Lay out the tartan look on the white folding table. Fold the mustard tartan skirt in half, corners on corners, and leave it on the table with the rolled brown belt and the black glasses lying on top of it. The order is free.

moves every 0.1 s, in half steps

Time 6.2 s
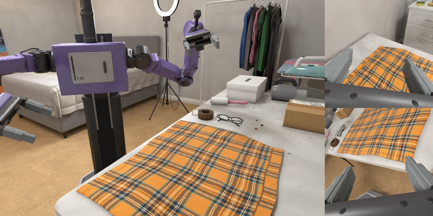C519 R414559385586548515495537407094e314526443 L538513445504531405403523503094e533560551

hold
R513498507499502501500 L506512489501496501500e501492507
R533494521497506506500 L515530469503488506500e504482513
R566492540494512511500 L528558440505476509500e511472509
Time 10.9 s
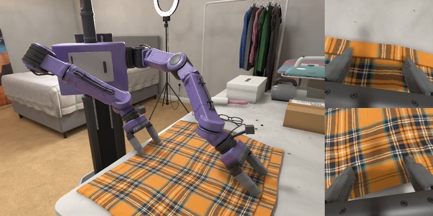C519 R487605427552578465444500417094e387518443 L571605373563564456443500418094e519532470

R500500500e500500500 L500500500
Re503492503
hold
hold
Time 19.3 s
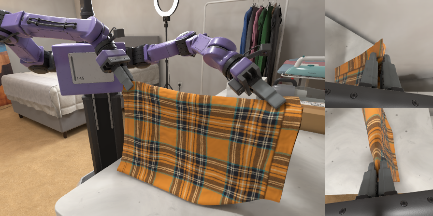C519 R476539410555577467452497412008e364490444 L566539359546546424451442435012e528510483

R523536542510498493500 L523534536
R523538542510498493500 L525536535501500501500
R522540543509498495500 L525538535
R522540543509498495500 L525540535
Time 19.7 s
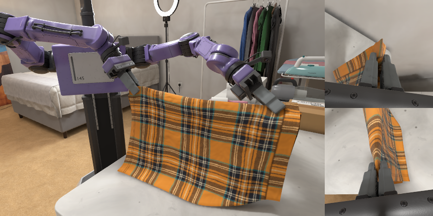C519 R480544415558576471452503412008e365492443 L570544364546547425451443434012e532511488

R522542543509498495500 L523542536501498499500
R523542542509498495500 L525544537
R523544542509500495500 L523542536503498500500
R523544542509500495500 L523542536
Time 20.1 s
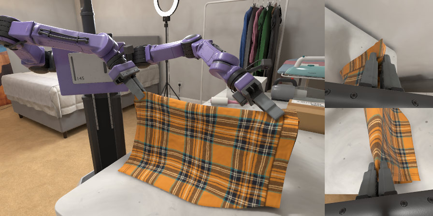C519 R484551421560576474453507412008e368495442 L574551369547548426451444433012e535513493

R523544542509498495500 L523542536
R523544542509498492500 L525544537
R524548546510498493500e520518498 L526548539503500500500
R527554552512498492500 L530554543
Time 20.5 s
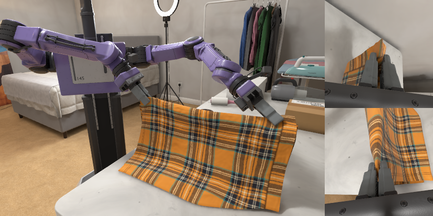C519 R488557427563575477454512412008e371498442 L577557375547549426452444432012e538515497

R531560556512498492500 L533560549503500500500
R534564562513498490500 L537564553
R537564562513498490500 L537564556503500500500
R537566565514498492500 L537564556503498500500
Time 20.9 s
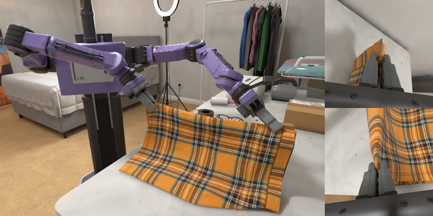C519 R492565433566573481455518413008e376502442 L582565381546550427452445432012e541519502

R537566565514498492500 L537566556
R537566565514498492500 L537568556503498500500
R537568565513498490500 L537568556504500502500
R537570565513498490500 L537570556506500500500
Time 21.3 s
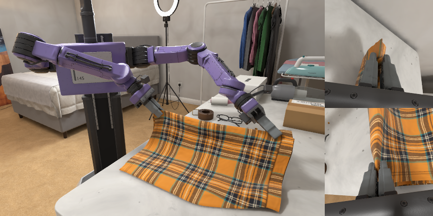C519 R499576443569571487456527414008e382509442 L588576391547551428452446431012e543522508

R535572566514498489500 L538572558
R535572566516498490500 L538574558504498499500
R535574566514498492500 L538574558503498500500
R535574566514498492500 L537574559504498502500
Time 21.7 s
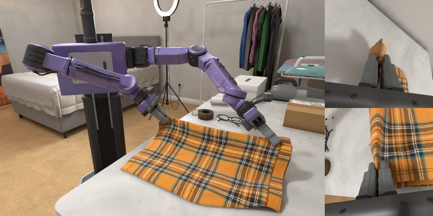C519 R504586451572569491458533416008e388519443 L593586398547552429452447430012e544526512

R537572567514498492500 L537572559504498502500
R534564564513498490500 L537566556506498500500
R531556559513498490500 L531558550
R524544552512498492500e518566516 L526546542
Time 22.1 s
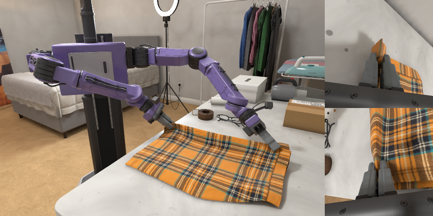C519 R510597460575566496460540418008e393530446 L599596406547554430452448429012e544529514

R519534540e510556513 L520536533503498500500
R511520529507500496500 L512524522
L507514513
hold
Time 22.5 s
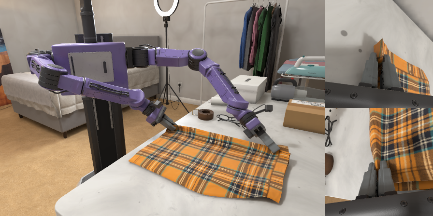C519 R513601465577564498461544419008e394536447 L602601411547554430453449428012e544531515

hold
hold
hold
R500500500500500500500
hold
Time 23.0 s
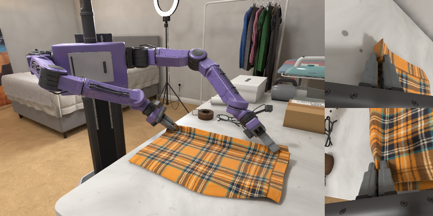C519 R513601465577564498461544419008e394537447 L602601411547555430453449428012e544531516

hold
hold
hold
R500500500500500500500
hold
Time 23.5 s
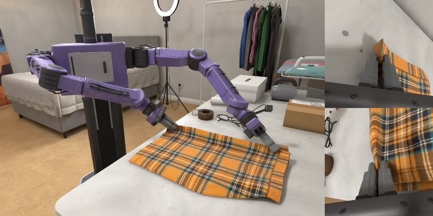C519 R513601464577564497461544419008e394536447 L602601411547554430453449428012e544531516

hold
hold
hold
R500502503501500499540 L503504503503500500538
R500502503500500500540
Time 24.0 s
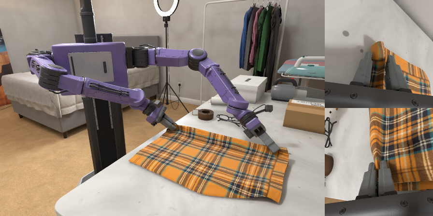C519 R513601464577564497460543419008e394536447 L602601411547555430453449428027e544531516

R500502500500500500540 L501504501
R500500500500500500540
R499500501503500500540
R500502500503500500512
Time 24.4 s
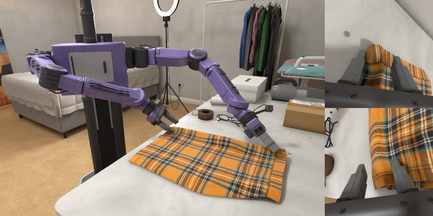C519 R513600465577564497461543419048e394536447 L602602412547555431453449428050e544530515

R497498500504500502508 L499494501501500499504
R493476504503500506500 L500474508509500497500
R479450504501504510507 L502450520517498498509
R453420495498510516500 L499426540530498496500
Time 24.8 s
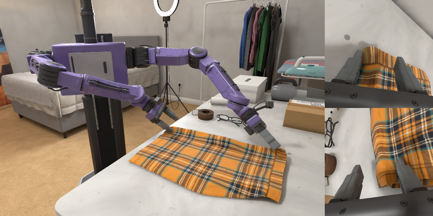C519 R512596465575566497459543420062e394533447 L603597413548558434453454425060e545528517

R424408478495514518505 L490420562540500498500
R391420461492516521500 L474436588544502500500
R366442446492516521504 L462462608545504501505
R352460437492516521500 L457482621544504500500
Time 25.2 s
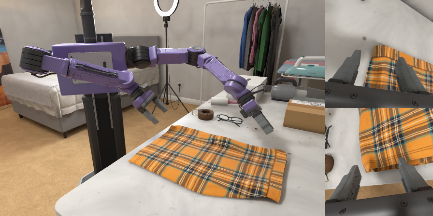C519 R498585460568572489449537422071e385519441 L601588424549569446452470418065e545528529

R346468434492516521504e388418472 L456490628542504498500
R343470434492516521500 L457494632544502497500
R343470434492516521504 L460494635544500497504
R340472434492516521500 L461494636544500497500
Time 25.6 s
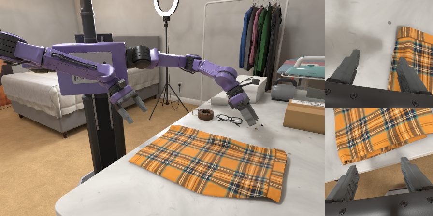C519 R471580448558579480438526426079e367507437 L593587446549580464450492414069e542538545

R342472432492516521505 L463494638543500495500
R342472432492516521500 L463494638543500495500
R340472434492518521504 L463496638543500495504
R342472435492516521500 L466504629538498497500
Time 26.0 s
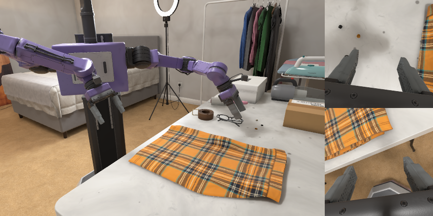C519 R447575438547583472430516431088e347499439 L586586467550585482449512415073e537543556

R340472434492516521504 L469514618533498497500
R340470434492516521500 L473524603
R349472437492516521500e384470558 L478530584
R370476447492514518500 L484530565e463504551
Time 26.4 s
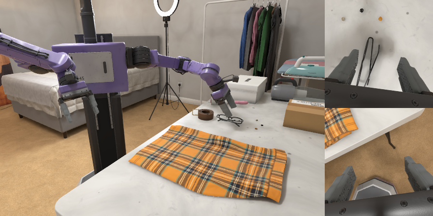C519 R426572429537586465424507436092e327494446 L582589481551586491450521416073e531544567

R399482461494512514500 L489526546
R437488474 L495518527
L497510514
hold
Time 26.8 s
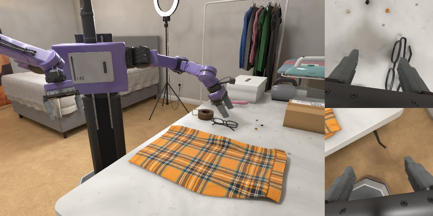C519 R413569424531587462420501439092e318492451 L581593487551586492450522416073e528544571

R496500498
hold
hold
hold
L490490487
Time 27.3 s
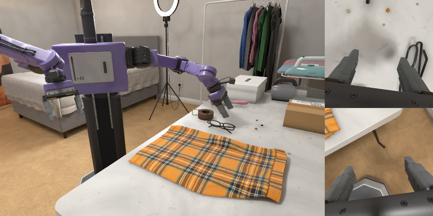C519 R412569424530587461420501440092e318492451 L581593487551586492450522416073e527544571

L481480471
L467474451
L455478435501500501500
L449494429
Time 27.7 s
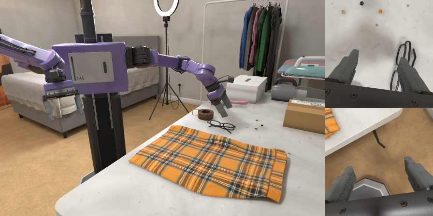C519 R412569424530587461420501440092e318492451 L577590481551586492450522416073e531542567

L449510429
L458520441
L469522455
L481516474
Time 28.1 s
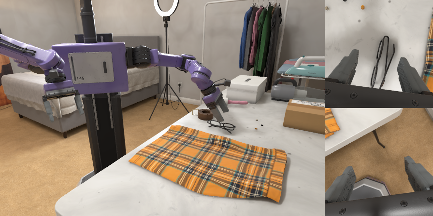C519 R413569424530587461420501440092e318492451 L570592471551586493450523416073e537539559

hold
hold
hold
hold
L493516504500510503500
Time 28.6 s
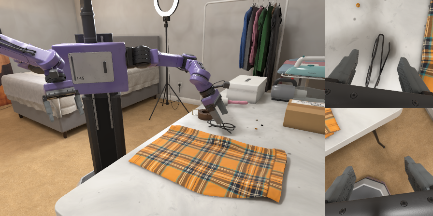C519 R413569424530587461420501440092e318492451 L569593470550586493450522416073e537539557

L489534505498518504500
L491546505498518504500
L498550504
L508548503
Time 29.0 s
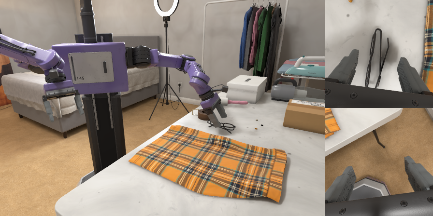C519 R412569424530587461420501440092e318492451 L568599470548587489443521421073e536541560

L513546502
L511532500
L506518500
L503506500
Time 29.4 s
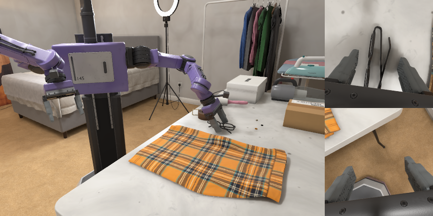C519 R413569424530587461420501440092e318492451 L569604471548587488442521421073e536541559

L500502500500500500463
hold
hold
hold
